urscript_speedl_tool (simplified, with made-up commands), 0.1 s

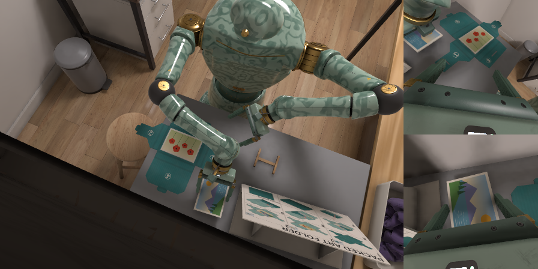R 54 1021 138, -19 77 -62, -96 0 29, 104. L 140 960 368, -75 64 -17, -22 0 98, 110. Base. Camera 1075, 1 94 34, 100 -1 0

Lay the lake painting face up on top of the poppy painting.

right: speedl(in_tool([-0.059, 0.098, -0.086, 0.53, 0.00, -0.65]), a=5)
right: rq_move(22)
left: speedl(in_tool([0.000, 0.000, 0.000, 0.00, 0.00, 0.00]), a=5)
left: rq_move(0)
set_base([0.000, 0.000, 0.00])
